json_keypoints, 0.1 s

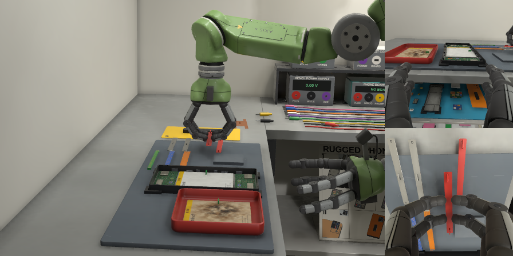R 486 -270 35, 0 0 -100, -100 -1 0, 7, tips 18 -11 130, 18 12 130, -18 12 130, -18 -11 131. L 303 3 27, 99 1 -17, 1 -100 0, 126, tips 18 74 147, 18 -74 147, -18 -74 146, -18 74 147. Base. Camera 428 1026 379, 7 -97 -24, -100 -8 1
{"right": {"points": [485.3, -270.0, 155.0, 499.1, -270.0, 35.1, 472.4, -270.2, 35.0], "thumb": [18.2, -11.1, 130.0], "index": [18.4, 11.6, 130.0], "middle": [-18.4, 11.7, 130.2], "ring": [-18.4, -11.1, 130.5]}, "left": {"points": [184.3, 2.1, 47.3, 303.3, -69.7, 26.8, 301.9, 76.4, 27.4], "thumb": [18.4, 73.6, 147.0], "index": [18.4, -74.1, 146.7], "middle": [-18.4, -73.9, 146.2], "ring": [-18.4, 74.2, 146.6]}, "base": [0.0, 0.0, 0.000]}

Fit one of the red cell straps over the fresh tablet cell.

{"right": {"points": [476.3, -213.9, 156.3, 486.8, -212.7, 36.4, 466.8, -212.9, 36.3], "thumb": [18.1, -9.5, 128.9], "index": [18.4, 7.0, 127.7], "middle": [-18.4, 6.8, 127.9], "ring": [-18.4, -6.8, 128.0]}, "left": {"points": [184.4, 2.8, 47.5, 303.3, -69.1, 27.1, 302.0, 77.0, 27.4], "index": [18.4, -73.6, 146.9], "middle": [-18.4, -73.6, 146.3], "ring": [-18.4, 73.8, 147.1]}}
